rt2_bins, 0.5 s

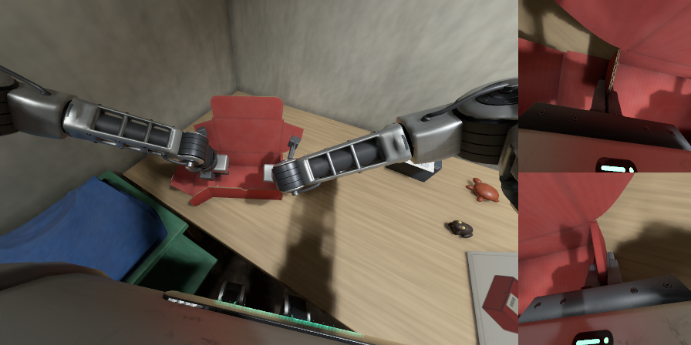R 470 6 29, 64 8 -77, 12 -99 0, 10. L 440 215 18, 39 4 -92, 11 -99 0, 2. Base. Head 10 52. Camera 110 12 477, 61 11 -78, 18 -98 0

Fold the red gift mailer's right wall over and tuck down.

0 128 128 128 128 128 128 235 128 128 128 128 128 128 248 128 128 128 128 128
